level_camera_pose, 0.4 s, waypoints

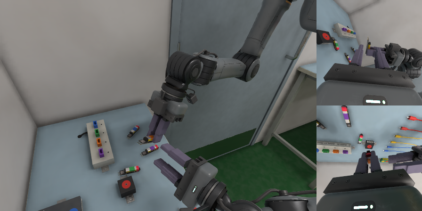R -3 387 357, -35 88 -33, 70 1 -72, 13. L 21 375 280, -71 0 71, 35 -87 35, 36. Base. Camera 547, 1 61 79, 100 -2 0
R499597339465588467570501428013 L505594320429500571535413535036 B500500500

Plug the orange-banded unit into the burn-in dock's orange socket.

R501596336465588466570501429009 B500501500
